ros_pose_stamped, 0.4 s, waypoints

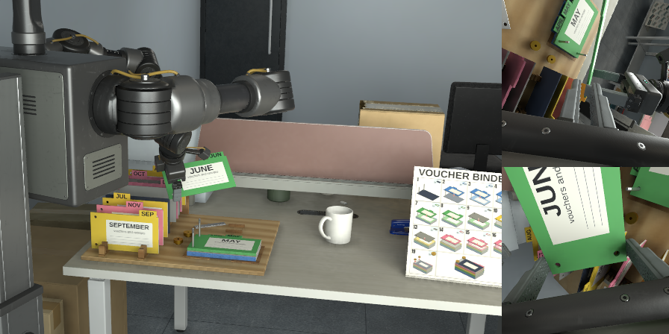R 533 -31 957, 55 36 -75, -50 -58 -64, 104. L 613 20 1030, -37 -55 -75, -65 -42 63, 14. Base. Camera -981 -974 1489, 87 41 -27, 43 -90 3
right_pose: {position: {x: 0.5333, y: -0.0307, z: 0.9566}, orientation: {x: -0.866, y: 0.357, z: -0.199, w: 0.288}}
right_gripper: {position: 0.1045}
left_pose: {position: {x: 0.6132, y: 0.0198, z: 1.0297}, orientation: {x: 0.841, y: -0.409, z: -0.048, w: 0.351}}
left_gripper: {position: 0.0140}
base: {forward: 0.0000, left: 0.0000, turn_left: 0.000}

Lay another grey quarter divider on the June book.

right_pose: {position: {x: 0.5409, y: -0.0720, z: 0.9284}, orientation: {x: -0.853, y: 0.495, z: -0.093, w: 0.136}}
right_gripper: {position: 0.0950}
left_pose: {position: {x: 0.6041, y: 0.0878, z: 1.0020}, orientation: {x: 0.826, y: -0.522, z: 0.055, w: 0.203}}
base: {forward: 0.0000, left: 0.0000, turn_left: -0.001}
